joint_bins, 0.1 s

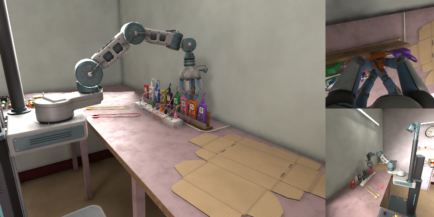R joints -16 27 43 64 24 70 113, 688 -109 143, -1 -14 -99, -83 -55 9, 0, tips 0 -13 154, 19 0 158, 0 -3 146, -11 0 154. Torso joints 575. Base. Camera -42 -921 416, 54 79 -30, 83 -56 1

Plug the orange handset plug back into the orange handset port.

128 129 129 128 127 127 129 0 128 128 128 128 128 128 128 128 128 128 128 128 128 128 128 128
